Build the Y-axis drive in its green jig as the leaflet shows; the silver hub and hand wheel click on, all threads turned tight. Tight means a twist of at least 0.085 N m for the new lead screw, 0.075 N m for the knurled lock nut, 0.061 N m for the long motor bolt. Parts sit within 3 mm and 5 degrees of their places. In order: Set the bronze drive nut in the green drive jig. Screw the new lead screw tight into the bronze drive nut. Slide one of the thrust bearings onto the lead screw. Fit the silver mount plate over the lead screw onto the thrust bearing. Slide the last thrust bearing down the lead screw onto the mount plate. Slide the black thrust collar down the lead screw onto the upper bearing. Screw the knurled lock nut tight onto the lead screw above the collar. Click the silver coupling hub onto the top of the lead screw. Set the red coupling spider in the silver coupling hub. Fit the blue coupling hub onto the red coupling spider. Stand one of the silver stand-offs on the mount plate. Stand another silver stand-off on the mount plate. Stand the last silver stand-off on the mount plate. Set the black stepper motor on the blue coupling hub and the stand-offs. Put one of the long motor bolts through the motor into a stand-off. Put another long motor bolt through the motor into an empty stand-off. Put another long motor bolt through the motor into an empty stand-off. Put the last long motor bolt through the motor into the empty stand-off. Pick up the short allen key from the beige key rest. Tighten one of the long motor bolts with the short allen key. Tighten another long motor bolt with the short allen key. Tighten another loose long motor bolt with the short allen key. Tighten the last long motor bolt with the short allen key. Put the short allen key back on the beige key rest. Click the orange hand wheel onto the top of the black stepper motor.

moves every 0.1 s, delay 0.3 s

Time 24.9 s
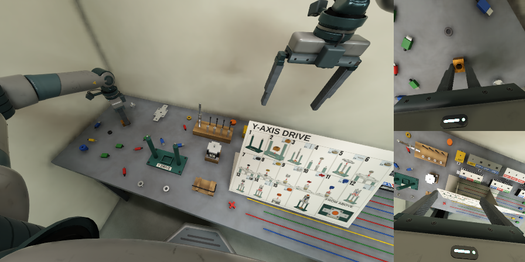C550 R566565332500600500599500485128e639518292 L401646393500600499441500581029e366551320 E509550

L503420496500510500500
L504418496500511500500
L505417495500512500500e501468497
L510420491500513500500e504469500
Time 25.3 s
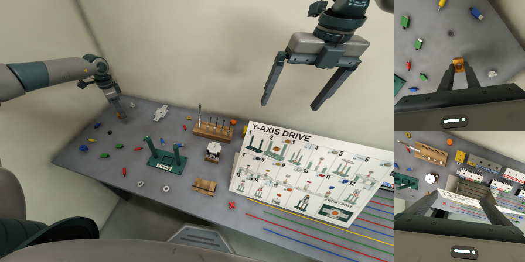C550 R566566332500600500599500485128e639518292 L401632393500600500445500583029e364544317 E509550

L517425484499513501500e504470498
L531440472499514501500e503477498
L544457460500514500500e501482497
L553476451500514500500e501489498
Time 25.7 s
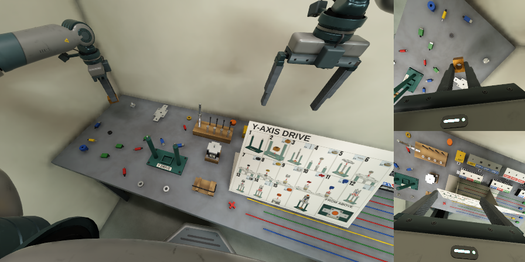C550 R566566332500600500599500485128e639518292 L403601391501600501458500591029e363534315 E509550

L558489446499513500500e503492501
L560496444499512500500e506494505
L562498444499512499500e510493509
L562499444499512499500e514492513
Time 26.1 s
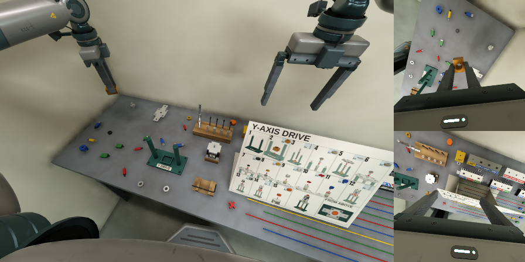C550 R566566332500600500599500485128e639518292 L415585380500600501474499596029e362527313 E509550

L562500443499512499500e521490518
L561501444499511500500e526488522
L561504444499512500500e531489526
L557514448499513499500e535494528
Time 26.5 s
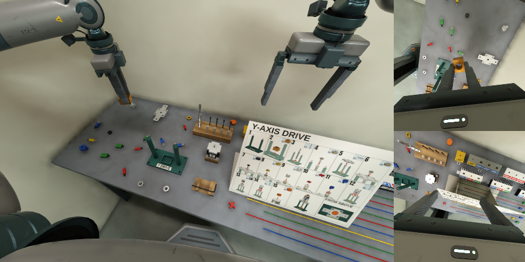C550 R566565333500600500599500485128e639518292 L433584364499600501486499599029e365524315 E509550

L551529453499514499500e534502529
L538549465499514499500e530518528
L525565476499513499500e523533525
L514576486499513499500e515543520
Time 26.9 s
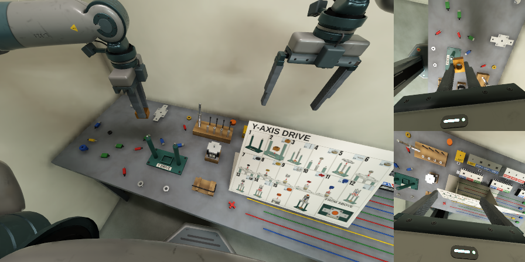C549 R566565333500600500599500485128e638518292 L456585343499600501503499600029e374520323 E509550

L507579491499512499500e509547515
L504578494500511499500e510549512
L503572495500509499500e508546509
L502558496500506500500e506536507
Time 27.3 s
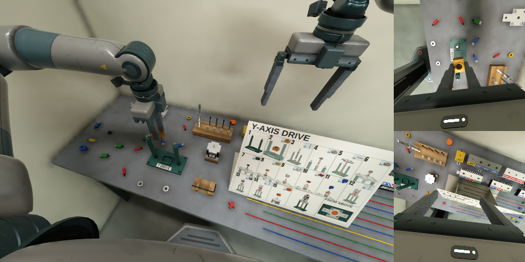C549 R566566333500600500599500485128e638518292 L466605334499600500519500598029e382528332 E509550

L501541497
L501522498
hold
hold
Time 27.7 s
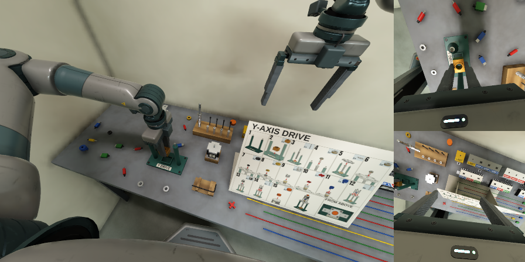C550 R566565332500600500599500485128e639518292 L467631333500600500530500595029e385544335 E509550

hold
hold
hold
hold
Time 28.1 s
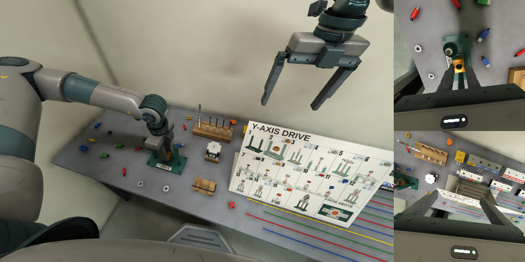C549 R566565332500600500599500485128e638518292 L468636332500600500531500595029e386547336 E509550

L499499499
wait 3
L500504498
L500510498
L500513498
L500512498
L500511498
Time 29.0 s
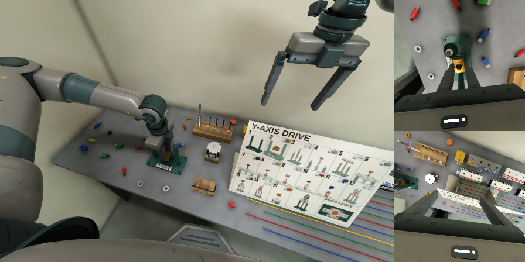C549 R566565332500600500599500485128e638518292 L467637332500600500531500595029e386548335 E509550

L500511499
L501508499
hold
hold
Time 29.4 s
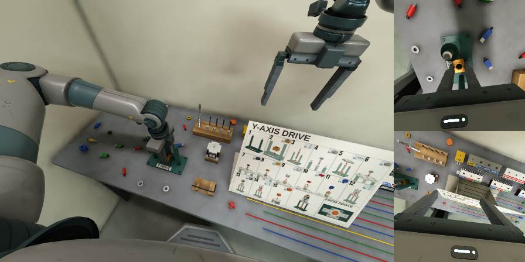C550 R566565332500600500599500485128e638518292 L467642332499600500531500595029e386551336 E509550

hold
L500500499500500499511
hold
hold
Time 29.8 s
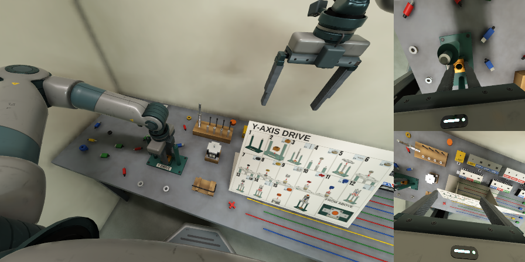C550 R566565332500600500599500485128e639518292 L467644332499600500531500595029e387552336 E509550

L500499499
L500494499
L500487499
L500472499501499500500
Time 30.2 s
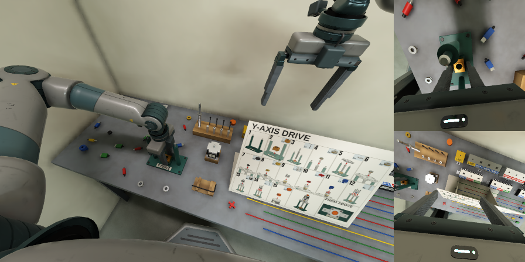C549 R566565333500600500599500485128e638518292 L467644332500600500531500595040e386553336 E509550

Re499500501 L501454500501496500500e498470499
L501438501500491500489e499459498
L502428502500485500500
L503424503500481500500
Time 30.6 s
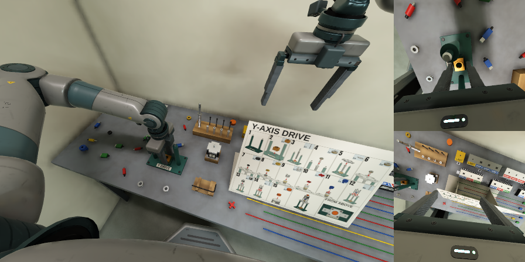C550 R566565333500600500599500485128e638518292 L467640332500600500530500595040e385550335 E509550

L505423505500478500500
L511427513499476500500e509456497
L519435524499474500500e520458502
L529451537499474501500
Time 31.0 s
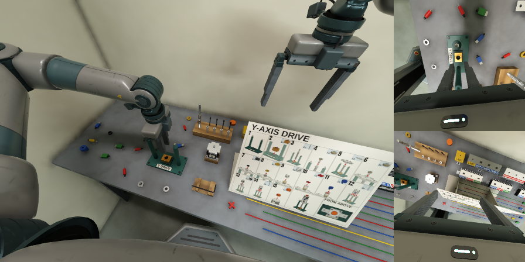C549 R566566333500600500599500485128e639518292 L468618333501600501516499599029e384537334 E509550

L538469549500474501500
L543484557500476500500
L546494561501477500500
L546498561501478500500
